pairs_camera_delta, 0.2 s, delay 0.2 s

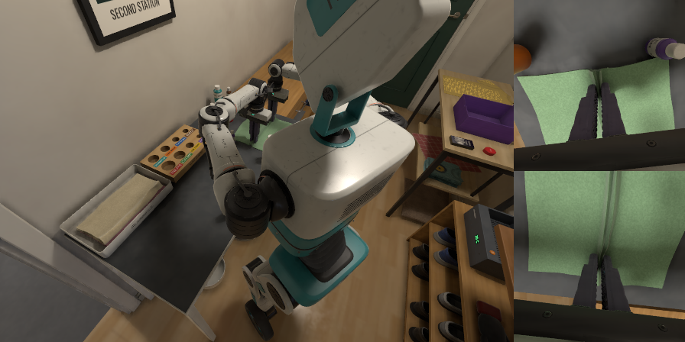R 74 -270 1184, -4 66 75, -88 -38 28, 7. L -13 -147 1071, -6 66 75, -88 -39 27, 7. Base. Camera 728, 5 -66 -75

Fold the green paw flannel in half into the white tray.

R: position x=+2 y=-28 z=-32 rotation rx=-0.1 ry=+0.0 rz=+0.1 grip=-1 | L: position x=+1 y=-29 z=-33 rotation rx=-0.1 ry=+0.0 rz=-0.1 grip=-2 | base forward=+0 left=+0 turn_left=+0.0
